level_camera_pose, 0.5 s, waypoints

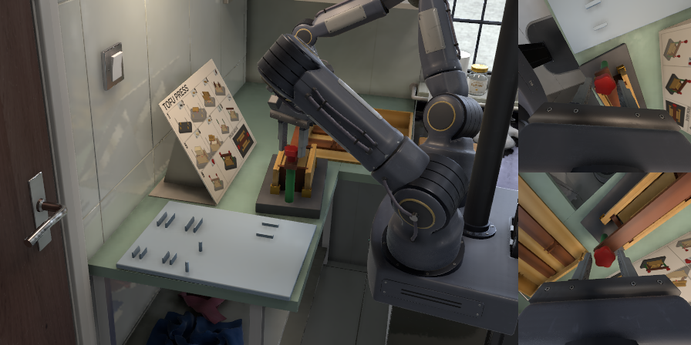R 137 620 1618, 1 100 -1, -71 0 -71, 47. L 98 621 1376, 0 100 -1, -76 0 65, 47. Base. Camera 1598, 1 45 89, 100 -3 0
R534655654501600499429500429047 L524655594500600499424500565047 B500500500

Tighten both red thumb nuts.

R534655654501600500528500404047 L524655594500600499406500465047
